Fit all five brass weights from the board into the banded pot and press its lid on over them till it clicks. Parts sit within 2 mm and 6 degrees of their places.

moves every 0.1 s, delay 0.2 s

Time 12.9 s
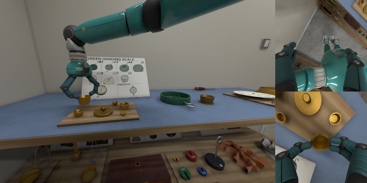C513 R442531344500600499436500423042t500469630i512528631m488527631e514461333 L425447229500600499577501564126t500575645i512426647m488426647e393424173 E460513

R538485506
R548491509500500500500
R552494510
R552497509
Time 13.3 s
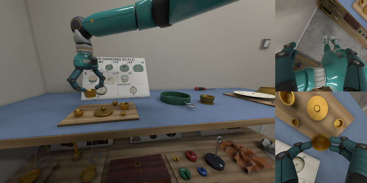C513 R451524345500600500436500423042t500469630i512528631m488527631e524456336 L425447229500600499577501564126t500575645i512426647m488426647e393425173 E460513

R553499509
R553500509
R553499510
R553499510e547494492
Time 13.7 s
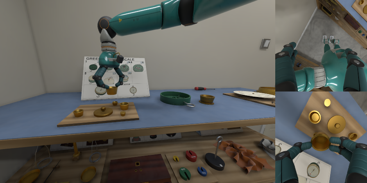C513 R473522349500600500436500423042t500469630i512528631m488527631e547453339 L425447229500600499577501564126t500575645i512426647m488426647e393425173 E460513

R553500509
R552499509
R553499509
R553499509
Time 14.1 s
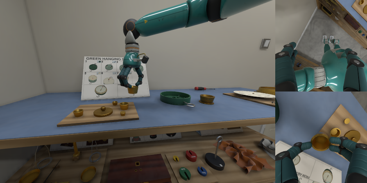C513 R496522353499600500436500423042t500469630i512528631m488527631e568451336 L425447229500600499577501564126t500575645i512426647m488426647e393424173 E460513

R553499509
R553500509
R553500509
R553499509
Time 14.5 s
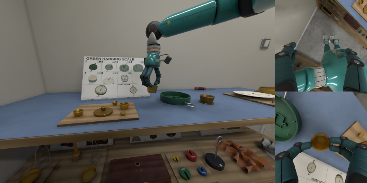C513 R519522357499600500436500423042t500469630i512528631m488527631e587451328 L425447229500600499577501564126t500575645i512426647m488426647e393424173 E460513

R553499509
R553499509
R553499509
R553499509
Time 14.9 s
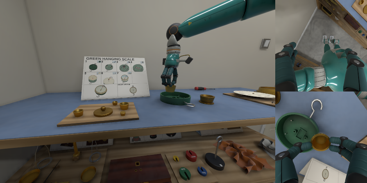C513 R542522361499600500436499423042t500469630i512528631m488527631e601451317 L425447229500600499577501564126t500575645i512426647m488426647e393424173 E460513

R553500509e518501479
R552500509
R551500508
R550502507
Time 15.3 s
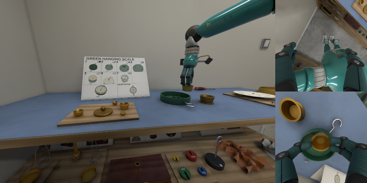C513 R565522366499600500436499423042t500468630i512528631m488527631e610450307 L425447229500600499577501564126t500575645i512426647m488426647e393424173 E460513

R543503507
R532505506
R522506504
R511504502
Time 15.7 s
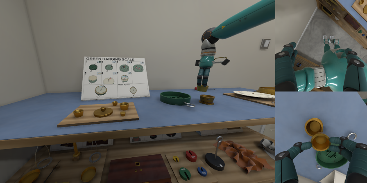C513 R586524369499600500436499423042t500468630i512528631m488527631e614450302 L425447229500600499577501564126t500575645i512426647m488426647e393425173 E460513

R503501500501500499500
hold
hold
R501504498e502504499
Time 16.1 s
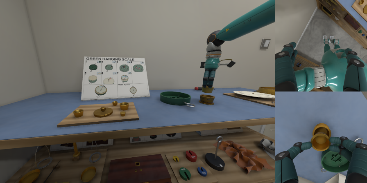C513 R592526370500600500436500423042t500468630i512528631m488527631e614450301 L425447229500600499577501564126t500575645i512426647m488426647e393425173 E460513

R501510497
R501514497
R501516498
R500516499
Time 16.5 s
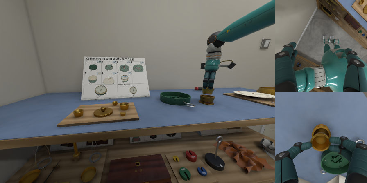C513 R592528369500600501436500423042t500468630i512528631m488527631e615451301 L425447229500600499577501564126t500575645i512426647m488426647e393425173 E460513

R500514500
R500510500
R500507500
hold
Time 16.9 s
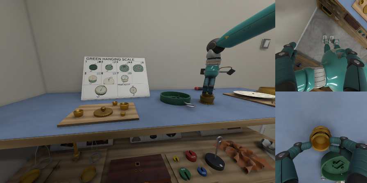C513 R593534369500600500436500423042t500468630i512528631m488527631e614451302 L425447229500600499577501564126t500575645i512426647m488426647e393425173 E460513

hold
R500499500
hold
R500500500t500507497i500494497m500494498
Rt500503499i500498499m500498499
R500498500t500499501i500501500m500501500
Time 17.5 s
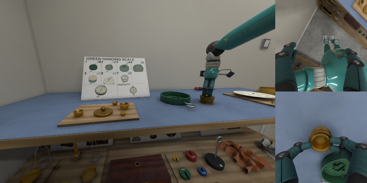C513 R593537369500600500436500423042t500468630i512528631m488527631e613451303 L425447229500600499577501564126t500575645i512426647m488426647e393425173 E460513

R499487499t500498503i500502500m500502500
R494476498
R479475495t500500499i500504500m500504500
R462481492t500501497e499501502
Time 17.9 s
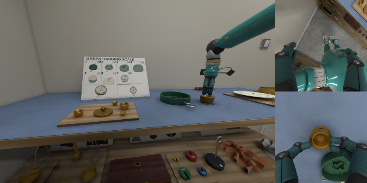C513 R592533369500600501436500423044t500467632i512529631m488528631e614451302 L425447229500600499577501564126t500575645i512426647m488426647e393425173 E460513

R451488489499500500500e496502507
R446493488t500500498i500501500e492501513
R445497487t500499499e489500516
R445499487e486500519
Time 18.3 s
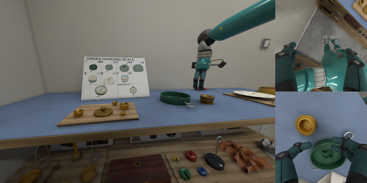C513 R575526365500600500436500423047t500468630i512532631m488532631e614450302 L425447229500600499577501564126t500575645i512426647m488426647e393424173 E460513

R446501487
R445500488
R444500487
R445500487
